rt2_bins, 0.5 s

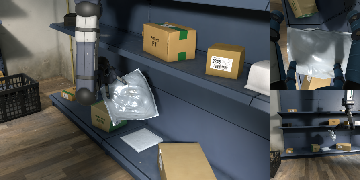R 234 253 633, 50 54 -67, 73 -69 -1, 150, tips 0 -86 147, 86 0 146, 0 86 147, -86 0 146. Base. Camera -521 -1088 1217, 52 76 -38, 83 -56 1

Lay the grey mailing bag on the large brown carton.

0 128 128 128 128 128 128 1 128 128 128 128 128 128 129 128 128 128 128 128 126 145 128
